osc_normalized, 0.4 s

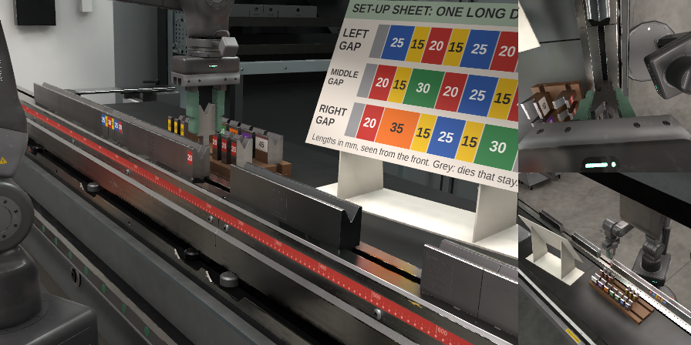R 350 -219 122, 0 1 -100, -90 44 0, 36. Base. Camera -598 -863 339, 84 47 -25, 50 -87 3

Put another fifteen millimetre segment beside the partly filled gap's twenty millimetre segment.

[-0.024, -0.029, -0.275, 0.000, 0.000, 0.000, 0.99, 0.000, 0.000, 0.000]
